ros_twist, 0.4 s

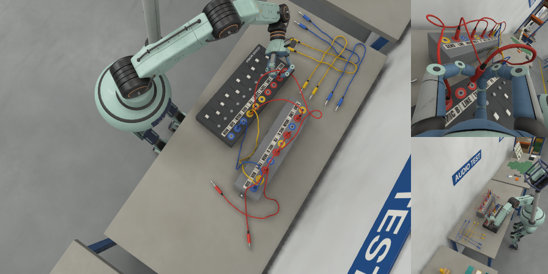R 413 342 1000, 53 -82 -21, -85 -53 -4, 9, tips 0 -16 131, 8 8 129, -4 8 130. Base. Camera 433 -218 2143, -11 17 -98, 84 54 0

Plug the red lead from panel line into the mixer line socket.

twist: {linear: {x: -0.008, y: 0.002, z: -0.071}, angular: {x: -0.04, y: 0.02, z: 0.01}}
gripper: {position: 0.000}
thumb: {thumb_x: 0.000, thumb_y: 0.013, thumb_z: -0.006}
index: {index_x: -0.012, index_y: -0.005, index_z: -0.007}
middle: {middle_x: 0.012, middle_y: -0.008, middle_z: -0.008}
cmd_vel: {linear: {x: 0.000, y: 0.000}, angular: {z: 0.000}}
